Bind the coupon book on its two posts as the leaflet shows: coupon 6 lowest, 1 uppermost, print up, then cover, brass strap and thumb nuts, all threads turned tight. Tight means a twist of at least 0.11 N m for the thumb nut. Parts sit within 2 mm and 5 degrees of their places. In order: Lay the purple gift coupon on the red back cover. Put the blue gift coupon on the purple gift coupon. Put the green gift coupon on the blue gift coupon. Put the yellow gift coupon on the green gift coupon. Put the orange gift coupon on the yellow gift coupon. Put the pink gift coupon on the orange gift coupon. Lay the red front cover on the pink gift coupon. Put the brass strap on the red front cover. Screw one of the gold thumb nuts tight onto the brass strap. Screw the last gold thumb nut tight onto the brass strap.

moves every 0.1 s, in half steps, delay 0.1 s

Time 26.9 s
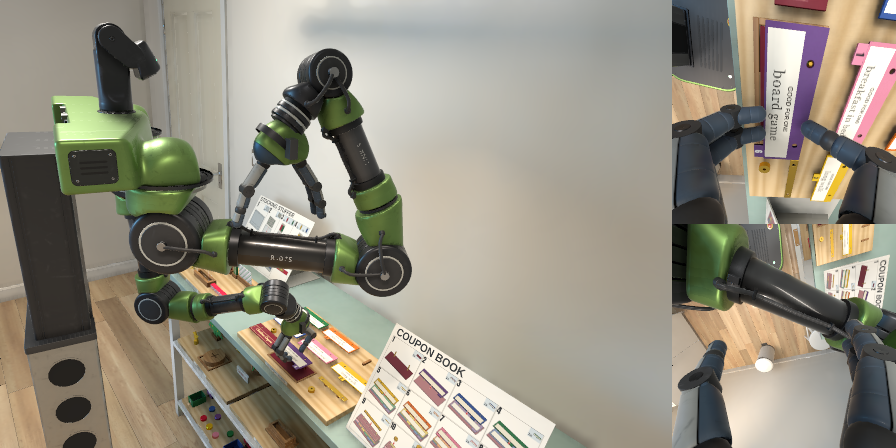C520 R477562430500600500587500550126t500425646i512574647m488574647e523586440 L481709530501600501578499563034t500526630i512475631m488474631e383670532

hold
L499500502497500498500
L499502502495500497500
L498506503
L499508502
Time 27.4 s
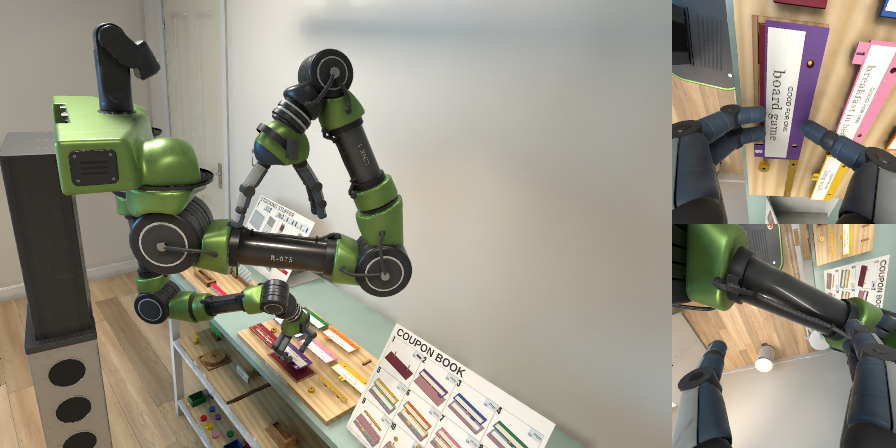C520 R478562430500600500587500550126t500425646i512574647m488574647e523586440 L481710530502600500578499563034t500526630i512475631m488474631e382670532

L497510501
L497512501
L497512501
L497512501
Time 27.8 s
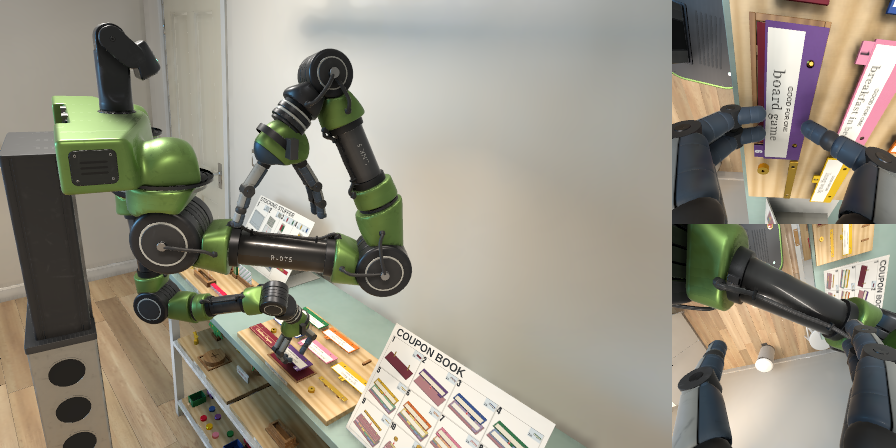C520 R478562430500600500587500550126t500425646i512574647m488574647e523586440 L481711530502600499578499563034t500526630i512475631m488474631e382670532

hold
hold
hold
hold
